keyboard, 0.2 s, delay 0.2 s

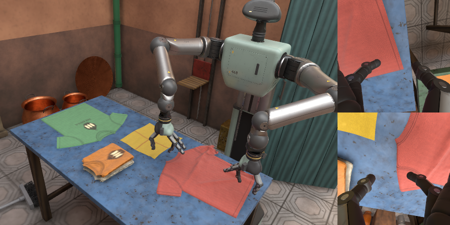R 19 794 1069, -1 100 -10, 98 -1 -22, 62, tips 0 -46 145, 23 103 129, 0 34 146, -23 103 129. L 379 803 857, 1 100 1, 58 0 -82, 63, tips 0 47 145, 23 -102 129, 0 -34 147, -23 -102 130. Base. Camera 1716, 3 48 87, 100 -6 0

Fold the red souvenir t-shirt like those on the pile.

R> d2 f4 s19 k2 x22 thumb 0 7 0 middle 0 -3 0 L> a7 f5 s6 q2 x22 thumb 0 -6 0 middle 0 3 0
